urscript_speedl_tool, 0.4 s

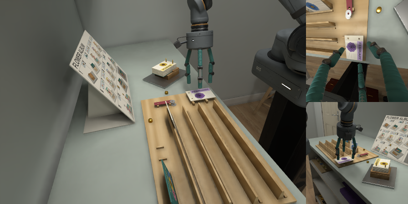R 157 395 674, -1 96 -28, -77 17 61, 86. Camera 461, -5 58 82, 100 9 0

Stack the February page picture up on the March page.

speedl(in_tool([0.022, -0.042, 0.025, -0.44, -0.43, 0.44]), a=5)
rq_move(55)
